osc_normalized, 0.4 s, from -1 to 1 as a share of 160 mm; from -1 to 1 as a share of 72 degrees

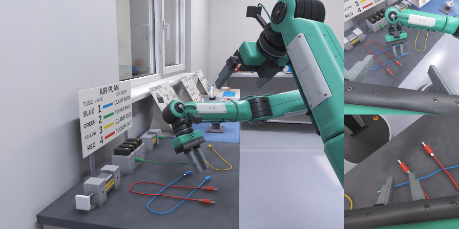R 622 119 68, -51 23 -83, 41 91 0, 29. L 498 252 364, 50 -57 -65, -77 -63 -4, 110. Camera 451 945 430, 30 -93 -21, -95 -31 -1

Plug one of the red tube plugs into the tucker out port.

[-0.034, 0.051, -0.099, -0.001, 0.002, 0.026, 0.48, 0.000, -0.002, 0.000, 0.000, 0.000, 0.000, -1.00]
